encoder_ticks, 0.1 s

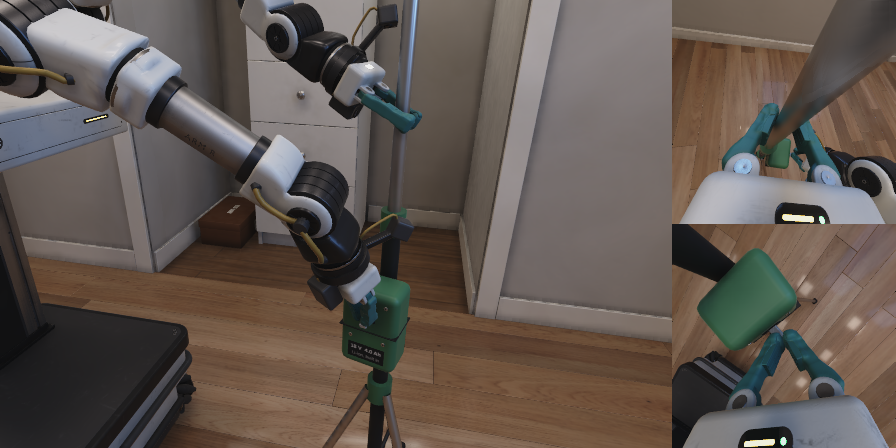R joints 7 85 21 42 0 39 -57, 663 -103 564, 28 32 -91, 76 -65 1, 0. L joints -21 46 -6 81 -9 -7 14, 692 -11 802, 83 -23 -50, -27 -96 0, 12. Torso joints 449. Camera 715 -583 904, -17 90 -41, 98 20 2
2123,3016,2285,2525,2043,2489,1402,0,1805,2576,1976,2965,1942,1969,2204,12,449

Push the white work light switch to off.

2146,2959,2287,2593,2044,2482,1400,0,1803,2575,1977,2967,1943,1968,2204,0,449
